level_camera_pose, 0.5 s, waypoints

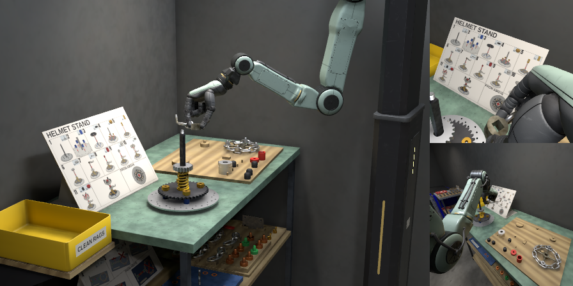R -65 521 2089, -16 91 -38, -95 -4 31, 14, tips 21 33 148, 22 78 150, 8 54 75, -13 52 67. Camera 763, 0 27 96, 100 0 0
R484630772484591462405496531014t500500500i500500500m500500500r500500500

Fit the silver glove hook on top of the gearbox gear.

R475619746499591458400496494001t504538485i506461483m500499500
